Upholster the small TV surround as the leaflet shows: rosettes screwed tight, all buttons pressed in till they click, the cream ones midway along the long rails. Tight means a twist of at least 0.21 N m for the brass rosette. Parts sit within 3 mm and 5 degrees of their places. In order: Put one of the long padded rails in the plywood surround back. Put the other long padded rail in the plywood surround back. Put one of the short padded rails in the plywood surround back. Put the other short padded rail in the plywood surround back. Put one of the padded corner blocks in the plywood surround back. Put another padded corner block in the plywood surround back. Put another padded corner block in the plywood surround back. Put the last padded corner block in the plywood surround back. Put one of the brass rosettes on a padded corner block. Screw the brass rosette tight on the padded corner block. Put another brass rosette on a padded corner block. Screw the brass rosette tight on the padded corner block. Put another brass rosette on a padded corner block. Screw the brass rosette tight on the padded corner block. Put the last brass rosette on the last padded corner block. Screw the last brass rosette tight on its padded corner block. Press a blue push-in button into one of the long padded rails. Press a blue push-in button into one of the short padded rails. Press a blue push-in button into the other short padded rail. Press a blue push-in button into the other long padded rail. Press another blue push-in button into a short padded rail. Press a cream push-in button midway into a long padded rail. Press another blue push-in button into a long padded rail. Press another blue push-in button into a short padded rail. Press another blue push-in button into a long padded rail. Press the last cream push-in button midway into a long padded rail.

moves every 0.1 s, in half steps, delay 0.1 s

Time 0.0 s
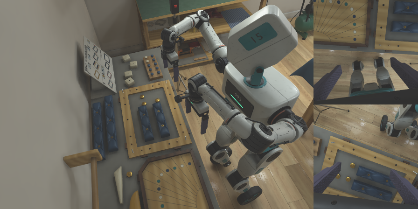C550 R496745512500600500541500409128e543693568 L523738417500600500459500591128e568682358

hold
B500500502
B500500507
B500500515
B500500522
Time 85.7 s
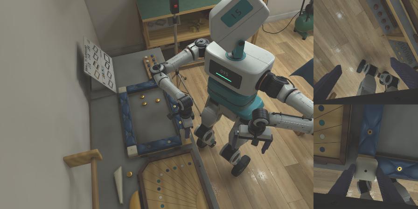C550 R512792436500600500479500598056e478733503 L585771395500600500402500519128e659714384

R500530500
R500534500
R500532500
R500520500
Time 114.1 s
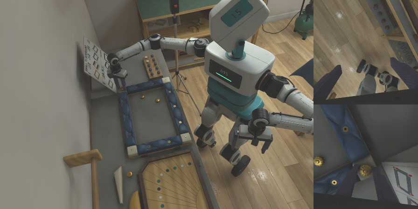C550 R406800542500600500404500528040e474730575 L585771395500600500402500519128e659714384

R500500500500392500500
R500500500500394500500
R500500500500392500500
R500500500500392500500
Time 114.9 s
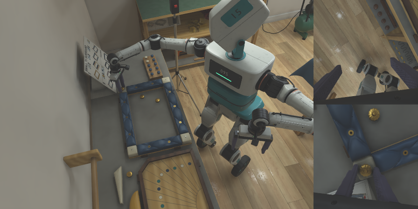C550 R406800542501600500479500402040e474730575 L585771395500600500402500519128e659714384

R500498500500438500500
R500498500500478500500
hold
R500500500502502500460
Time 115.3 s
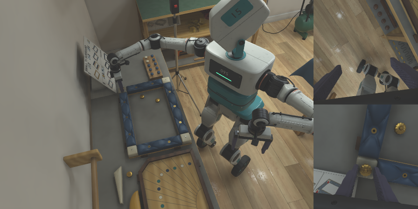C550 R406799542500600500528500404040e474729575 L585771395500600500402500519128e659714384

hold
R500500500500500500500
hold
hold
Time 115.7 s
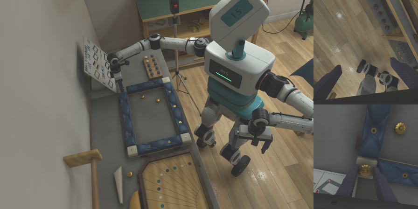C550 R406799542500600500527500404031e474729575 L585771395500600500402500519128e659714384

hold
R500500500500508500500
R500500500500546500500
R500502500500586500500
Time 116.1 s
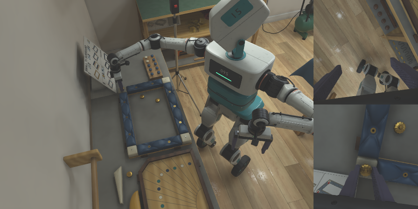C550 R406799542500600500512500401031e474729575 L585771395500600500402500519128e659714384

R500502500498604500500
R500502500498608500500
R500502500498608500500
R500502500498608500500
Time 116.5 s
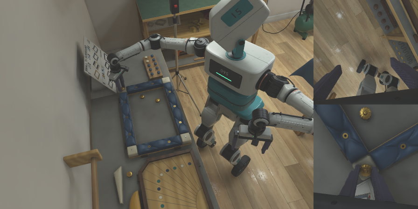C550 R406800542500600500445500416031e474730575 L585771395500600500402500519128e659714384

R500502500498608500500
R500502500498608500500
R500502500498608500500
R500502500500608500500
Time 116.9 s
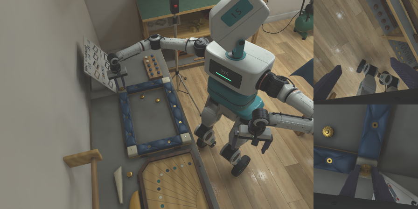C550 R406800542500600500400500494031e474730575 L585771395500600500402500519128e659714384

R500502500500608500500
R500502500500610500500e500494502
R500502500500610500500
R500502500500608500500
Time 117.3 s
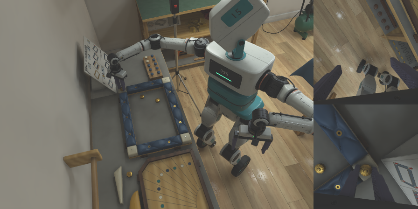C550 R406800542500600500428500570031e474730575 L585771395500600500402500519128e659714384

R500502500500608500500
R500502500500608500500
R500502500500608500500
R500502500500608500500
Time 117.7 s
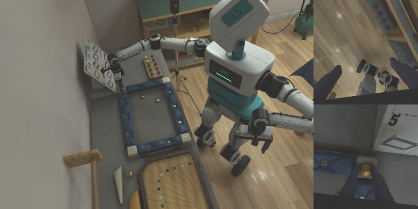C550 R407800542500600501502499600031e474730575 L585771395500600500402500519128e659714384

R500502500498608500500
R500502500498608500500
R500502500500608500500
R500502500500608500500
